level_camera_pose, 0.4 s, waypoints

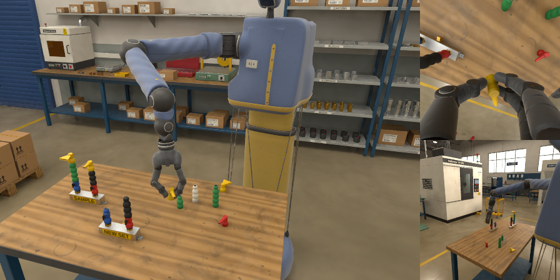R -152 656 994, 4 98 -17, 99 -2 15, 13, tips 0 -17 175, 15 18 177, -15 19 177. Camera 867, 0 40 92, 100 -1 0
R462664498504598483599498515013t500500500i500500500m500500500

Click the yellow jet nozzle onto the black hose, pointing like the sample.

R437657494495598483593498463000t500524488i500479491m500478491
